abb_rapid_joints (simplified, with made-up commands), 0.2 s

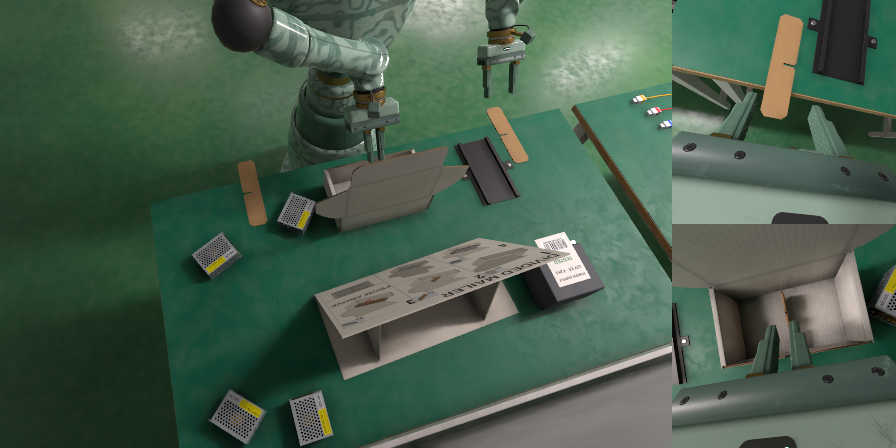R joints 104 9 -127 116 -157 81 100, 445 -36 932, 56 1 -83, 1 -100 0, 14. L joints -6 94 -53 137 -7 -54 -58, 294 372 873, 64 -1 -77, 1 -100 2, 62. Torso joints 368. Base. Camera 946 -296 1737, -41 14 -90, 27 96 3
T_ROB_R: MoveAbsJ [103.9,9.3,-127.0,115.6,-157.2,81.4,99.9], v10, fine, tool0;
T_ROB_R: g_MoveTo 13.7;
T_ROB_L: MoveAbsJ [-6.3,93.7,-53.2,137.2,-7.1,-53.7,-57.5], v10, fine, tool0;
T_ROB_L: g_MoveTo 62.3;
Set_torso [368.5];
Set_base [0.0,0.0,0.0];

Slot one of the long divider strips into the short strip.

T_ROB_L: MoveAbsJ [-6.3,92.3,-53.0,135.6,-7.1,-52.8,-58.6], v40, fine, tool0;
